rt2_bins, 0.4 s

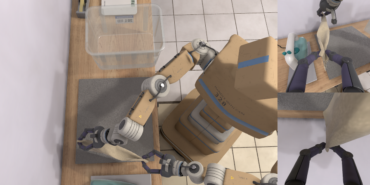R 677 -406 191, 55 -59 -60, 73 68 0, 0, tips 0 0 145, 0 16 145. L 549 -138 193, 40 -77 -50, -89 -46 0, 0, tips 0 11 145, 0 -6 143. Camera 623 -108 1328, -24 -22 -95, -68 73 0

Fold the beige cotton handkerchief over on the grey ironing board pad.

0 129 130 129 126 128 126 255 128 128 128 128 128 128 131 130 130 128 128 127 255 128 128 128 128 128 128
